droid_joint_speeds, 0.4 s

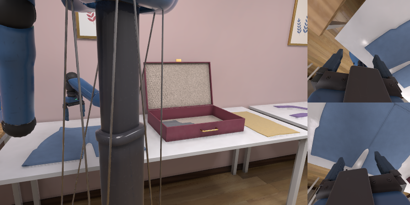R joints -5 5 109 0 -114 5, 454 -184 178, 0 0 -100, 0 -100 0, 94. L joints -6 9 104 0 -113 6, 478 174 178, 0 0 -100, 0 -100 0, 94. Torso joints 779. Base. Camera -600 476 566, 57 -78 -25, -81 -59 2

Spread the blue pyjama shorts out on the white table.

[0.00, -0.01, -0.03, 0.00, 0.04, 0.00, 0.00, 0.00, -0.01, -0.03, 0.00, 0.04, 0.00, 0.00, -0.090, 0.000, 0.000, 0.000]
